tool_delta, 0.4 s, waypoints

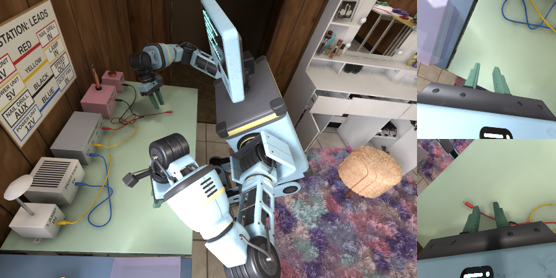R -149 646 816, 38 91 -18, -44 0 -90, 30. L -75 587 305, -18 98 -6, -31 0 95, 30. Base. Camera 729, 10 72 69, 99 -14 0

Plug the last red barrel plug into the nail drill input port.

R511460511523501449500 L500499501500501500500 B500500500
